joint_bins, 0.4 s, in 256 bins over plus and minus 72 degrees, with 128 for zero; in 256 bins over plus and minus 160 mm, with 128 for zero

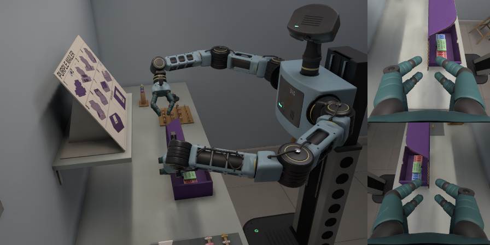R joints 98 44 -100 58 142 -80 9, 589 -203 991, -1 71 -71, 100 1 0, 24, tips 19 -20 131, 19 20 131, -19 20 131, -19 -20 131. L joints 84 42 -77 63 124 -80 18, 589 166 969, 0 -71 -71, -100 0 0, 24, tips 19 20 131, 19 -20 131, -19 -20 131, -19 20 131. Torso joints 633. Base. Camera 665 1026 1620, -11 -87 -49, -99 15 -4

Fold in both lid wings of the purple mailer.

126 123 122 133 131 141 129 55 128 128 128 128 128 128 128 128 128 128 128 128 127 125 123 130 129 136 129 55 128 128 128 128 128 128 128 128 128 128 128 128 125 128 128 128
